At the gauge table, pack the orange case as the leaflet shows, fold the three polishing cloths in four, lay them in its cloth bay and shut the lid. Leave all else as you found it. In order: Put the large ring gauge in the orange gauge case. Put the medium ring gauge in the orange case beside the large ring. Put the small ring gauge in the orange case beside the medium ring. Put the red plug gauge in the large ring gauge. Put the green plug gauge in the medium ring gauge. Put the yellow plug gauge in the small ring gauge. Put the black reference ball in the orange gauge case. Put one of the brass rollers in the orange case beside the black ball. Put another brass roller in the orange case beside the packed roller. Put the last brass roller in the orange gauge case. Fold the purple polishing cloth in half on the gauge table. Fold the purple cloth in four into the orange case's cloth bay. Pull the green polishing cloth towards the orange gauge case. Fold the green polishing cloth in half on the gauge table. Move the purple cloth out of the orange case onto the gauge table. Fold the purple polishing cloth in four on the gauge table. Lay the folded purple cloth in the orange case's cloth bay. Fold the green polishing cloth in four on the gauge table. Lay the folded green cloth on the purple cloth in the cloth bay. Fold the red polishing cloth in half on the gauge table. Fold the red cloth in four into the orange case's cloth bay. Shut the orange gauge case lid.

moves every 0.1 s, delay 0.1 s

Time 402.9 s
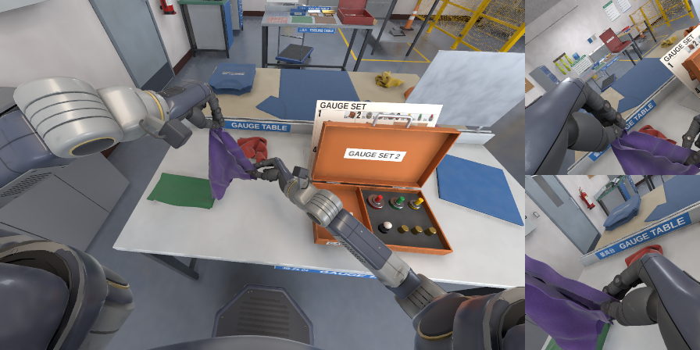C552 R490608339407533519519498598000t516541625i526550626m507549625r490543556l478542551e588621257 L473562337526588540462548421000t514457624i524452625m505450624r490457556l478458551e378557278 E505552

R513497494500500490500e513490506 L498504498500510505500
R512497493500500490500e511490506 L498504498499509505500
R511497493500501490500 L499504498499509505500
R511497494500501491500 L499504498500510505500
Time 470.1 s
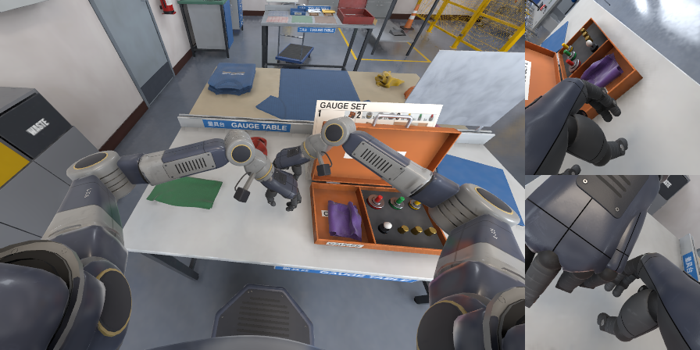C552 R515624344501600499402501518031t515524624i523570625m506570625r490540566l479539560e600582291 L510624320501600500402501518031t515476624i524430625m506430625r490460566l479461559e411579311 E505552

R468502506e478499518 L469502506
R469502506e477499517 L469502506
R469503506e477499515 L469503506
R469503506e476498514 L469504506
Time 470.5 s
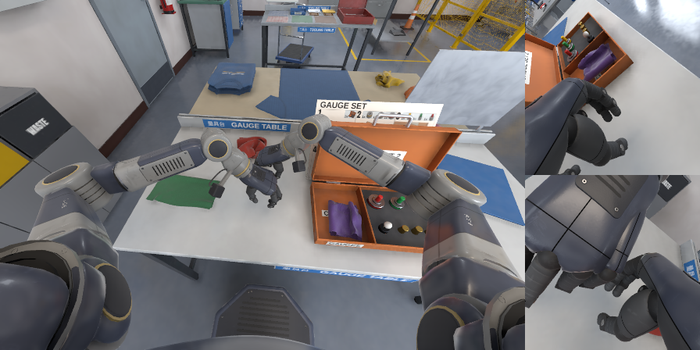C552 R501624347501600499402501518031t515524624i523570625m506570625r490540566l479539560e590580299 L497624323501600500402501518031t515476624i524430625m506430625r490460566l479461559e401580303 E505552

R469504506e474499514 L469505506
R470504506e474499513 L469505506
R470505506e474499511 L470505506
R470505506e473498510 L470505506
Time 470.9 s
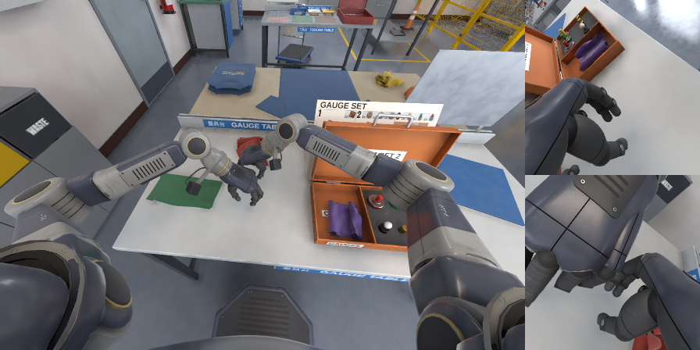C552 R487627350501600499402501518031t515524624i523570625m506570625r490540566l479539560e579580306 L483627326501600500402501518031t515476624i524430625m506430625r490460566l479461559e393581295 E505552

R473505505 L473505505
R477504504 L477504505
R483503502 L483503503
R489502501 L489502502
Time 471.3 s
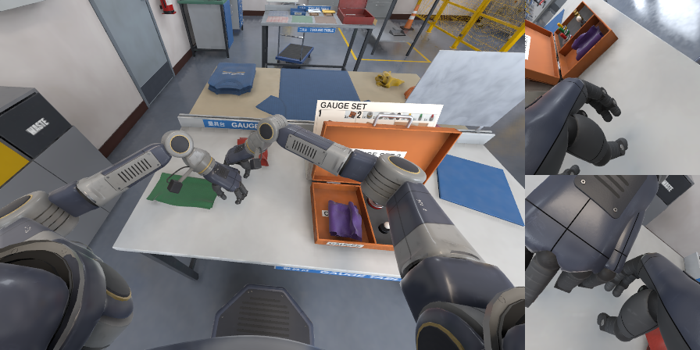C552 R476629353501600499402501518031t515524624i523570625m506570625r490540566l479539560e568579309 L471629328501600500402501518031t515476624i524430625m506430625r490460566l479461559e388583287 E505552

R495500500 L495500500
hold
R501499499 L501499499
hold
hold
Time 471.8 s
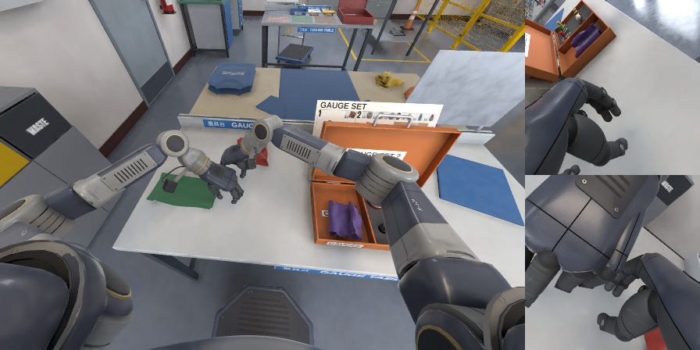C552 R473630353501600500402501518031t515524624i523570625m506570625r490540566l479539560e565579310 L469629329500600500402501518031t515476624i524430625m506430625r490460566l479461559e387583285 E505552

hold
L502500499
R502499499 L503500500
hold
L501499499
hold
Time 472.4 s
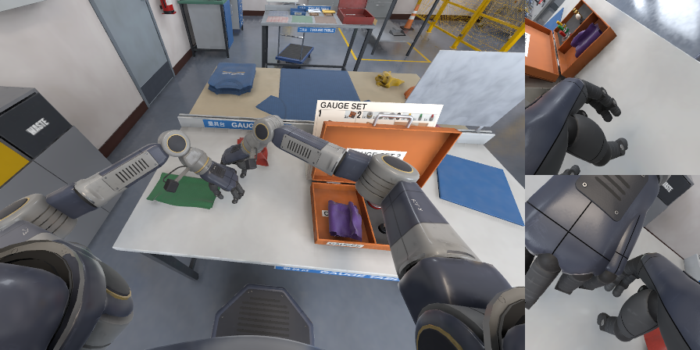C552 R474629353501600500402501518031t515524624i523570625m506570625r490540566l479539560e565579310 L470630329500600500402500518031t515476624i524430625m506430625r490460566l479461559e387583286 E505552

hold
R508498497t500501500m500499500 L508497497t501497500i500501500m500501500
R516496495t501508499i500497500m500496499r500500499l500500499 L516496495t501489498i500505499m500505499r500500498l500499499e505496510
R525494494t500503500m500496500r499500500l500500501 L524494494t500497500i500502500m500501500r500499500l500500501
R530494493t500506499m500497499l500500499 L530493493t501489498i499506499m500505499r500500499l500500499
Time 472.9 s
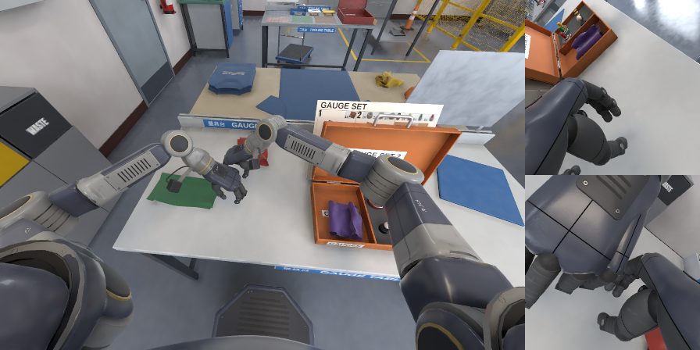C552 R477629352501600500402501518029t515525624i523569625m506569625r490540566l479539559e569580309 L473629328500600500402500518027t515473624i524431625m506431625r490460566l479461559e389583288 E505552

R531494492t501513497i499493499m499493498r500501498l500500498e527500491 L532493492t500503501i500501501m500501501r500500501l500500501
R531494492t500501500i500499500m500499500r500501500l501500500e527499490 L531494492t500495498i500503499m500504499r500500499l501500499
R531494492500499500500t501507498i500496499m500496499r500500498l500500499e526501488 L531494492t499505501i501499500m500500501r500500501l501500501
R531495491t499492502i501502501m500503502r500500501l500500501e524502487 L531495492
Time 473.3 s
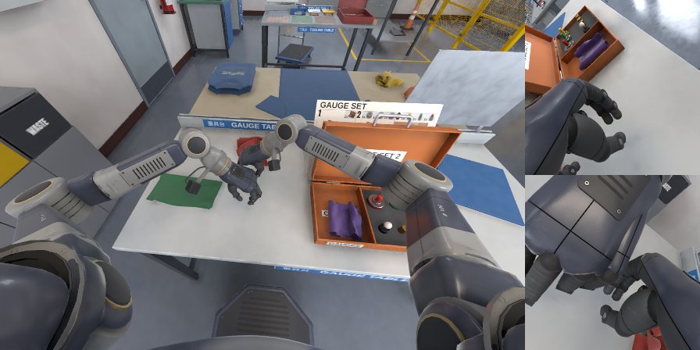C552 R492626349500600500402500518014t516535623i523564625m506563624r490541565l479539559e583580304 L487626325500600500402500518017t515468623i523436625m506435625r490460565l479461559e396581298 E505552

R530495492m500503501l500500501e523502486 L531495492l500500501
R530496492500500500500e522501486 L531496492m500499500
R530497492r500500501 L530497492
R531497492 L530497492
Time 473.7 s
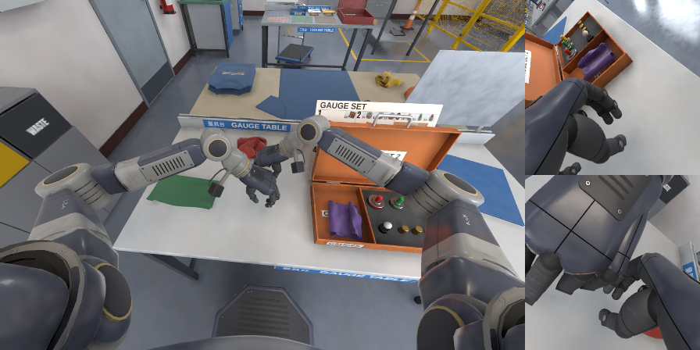C552 R503624346500600500402500518022t515529624i524566626m506566625r490541566l479539559e591581299 L499624322500600500402500518022t515471624i524435625m506435626r490460566l479461560e402580304 E505552

R531497492 L530497492e524493518
R530498492 L530498493
R530499491 L530499493
R530499492e517501482 L531499492
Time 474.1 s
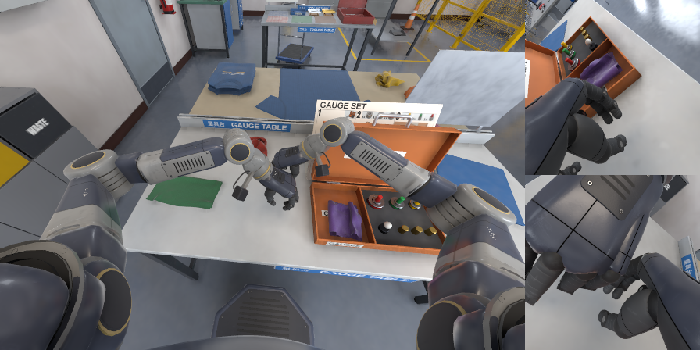C552 R517623343500600500402500518023t515528624i524566626m506566625r490540566l479539560e600583291 L513623319500600500402500518022t515472624i524435625m506434625r490460566l479461560e412578312 E505552

R530499492e516500482 L531499492
R531500492500499500500e515500481 L531499492
R532501491 L532500493
R532501491 L532501492501499500500
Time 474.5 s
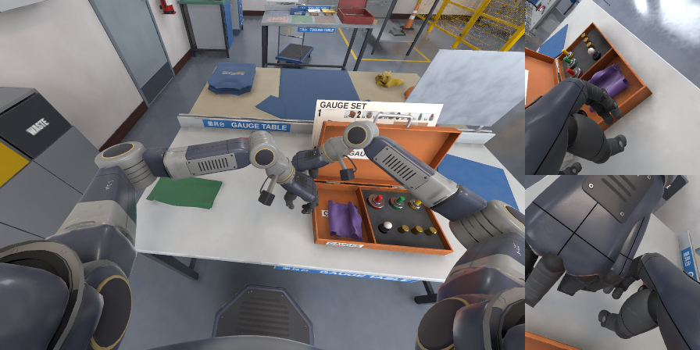C552 R531623340500600501401500517023t515528624i524566626m506566625r490540566l479539560e608583282 L527623316500600500402500518022t515472624i524435625m506434625r490460566l479461560e425577318 E505552

R531501492499499500500 L532501492
R531501492 L532501492500499500500e531496506
R531502491500499499500 L531502492500499499500e531496504
R530502491500499499500 L530502492500499499500e530498502
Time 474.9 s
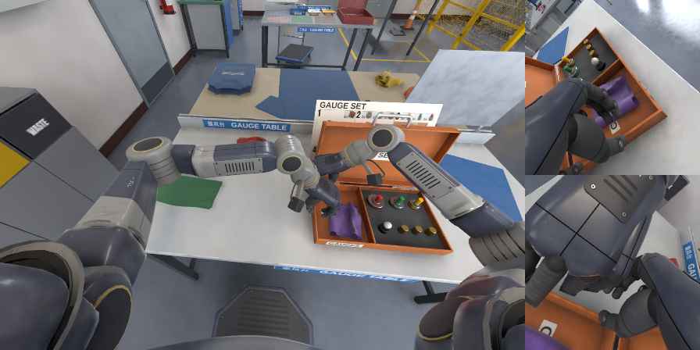C552 R545624337499600500401499516023t515528624i524566626m506566625r490540566l479539560e613585272 L541624313499600500401499517022t515472624i524435625m506434625r490460566l479461560e439576321 E505552

R529502491500499500500 L530502493
R529503492500499500500e506500485 L529502493500499500500
R527504493e506498486 L527503493
R526504493e505499487 L526504494501499499500
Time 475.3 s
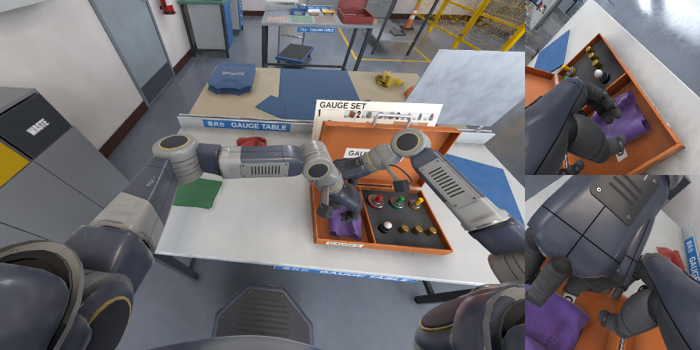C552 R559626333499600500401499515023t515528624i524566626m506566625r490540566l479539560e616586264 L555625310499600499401499515022t515472624i524435625m506434625r490460566l479461560e453575321 E505552

R525507492 L525507495
R524511492 L524510495
R521518492 L521517495500501500500
R516523494500501500500 L516524496
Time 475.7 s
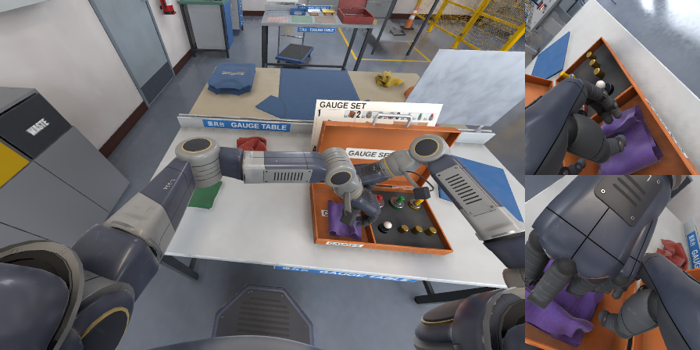C552 R570629330499600500401499514023t515528624i524566626m506566625r490540566l479539560e618587257 L567629308499600500401499514022t515472624i524435625m506434625r490460566l479461560e464576319 E505552

R508524497e497508494 L508525498500501499500e510511493
R502522499500501499500 L502522499
R499517499 L499517499
R499512499 L498513499
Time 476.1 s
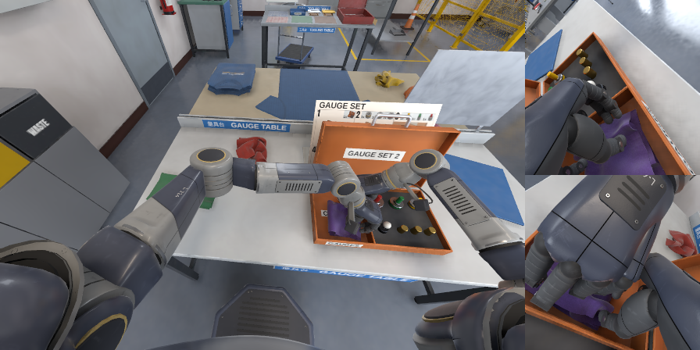C552 R575640329499600500401499516023t515528624i524566626m506566625r490540566l479539560e616591253 L571640308499600500401499516022t515472624i524435625m506434625r490460566l479461560e469581316 E505552

R499506499 L499506499
R499501499
hold
hold
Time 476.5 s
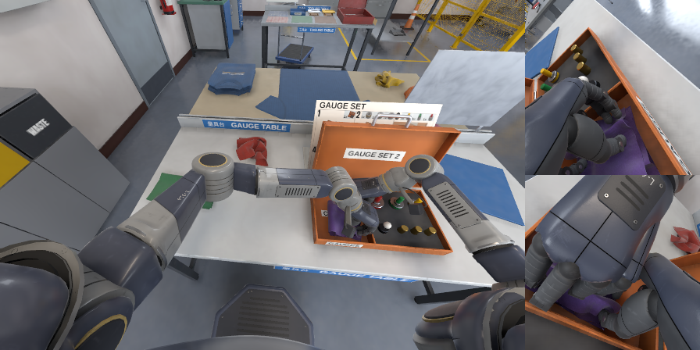C552 R575643329500600500401500516023t515528624i524566626m506566625r490540566l479539560e616593253 L572643308500600500401500516022t515472624i524435625m506434625r490460566l479461560e469583315 E505552

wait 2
R498498500 L498499499
L497499499
R498499499
L499499499
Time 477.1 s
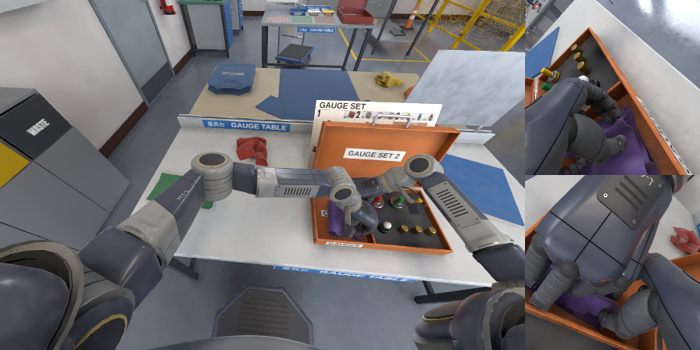C552 R575643329500600500401500516023t515528624i524566626m506566625r490540566l479539560e616593253 L571643308500600500401500516022t515472624i524435625m506434625r490460566l479461560e469583316 E505552

hold
Rt500504500i500495500m500496500 Lt500496500i500503500m500504500
Rt500505500i500494500m500495500 Lt500495500m500505500
Rt500505500i500494500m500495500 Li500504500m500505500
Rt500504500i500494500m500495500 Lt500496500i500504500m500505500
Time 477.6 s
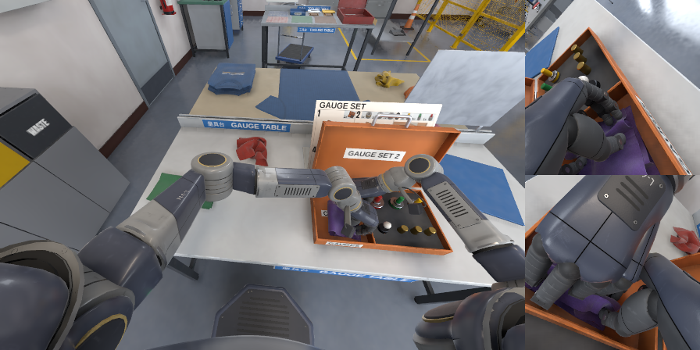C552 R575643329500600500401500516014t515532624i524560626m506562625r490540566l479539560e616593253 L571643308500600500401500516015t515467624i524437625m506438625r490460566l479461560e469583316 E505552

Rt500504500i500494500m500495500 Lt500496500m500505500
Rt500504500i500493500m500495500 Lt500496500i500504500m500505500
Rt500504500i500493499m500495500 Lt500496500i500504500m500505500
Rt500505500i500493499m500495500 Lt500496500i500504500m500505500
